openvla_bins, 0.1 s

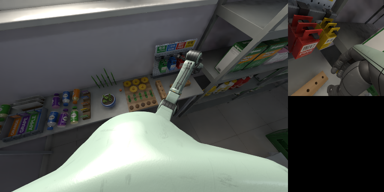R 380 -183 800, 3 53 85, 79 -53 31, 30, tips 20 32 148, 31 81 150, 8 82 149, -14 49 80. Base. Camera 1607, 0 -50 -87

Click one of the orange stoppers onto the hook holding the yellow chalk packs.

125 136 132 128 125 124 65 128 123 129 128 131 129 128 130 129 128 127 129 128 128 128
